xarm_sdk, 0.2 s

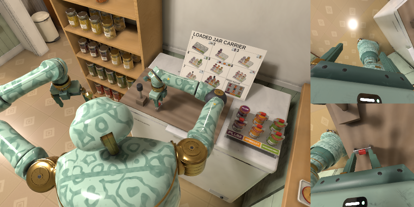R 506 -174 69, 0 0 -100, 82 -58 0, 38. L 420 218 248, 0 0 -100, 0 -100 0, 110. Base. Camera -171 -121 968, 60 -3 -80, -10 -99 -4
right.set_servo_cartesian([506.1, -173.6, 69.4, 179.9, 0.2, 54.9])
right.set_gripper_position(291)
left.set_servo_cartesian([419.5, 218.3, 248.4, 180.0, 0.0, 0.1])
left.set_gripper_position(850)
base.move(0.0, 0.0, 0.0)

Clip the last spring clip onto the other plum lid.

right.set_servo_cartesian([506.7, -173.6, 53.9, 179.9, 0.1, 54.9])
left.set_servo_cartesian([419.5, 218.1, 248.5, 180.0, 0.0, 0.1])
base.move(0.1, 0.0, 0.0)
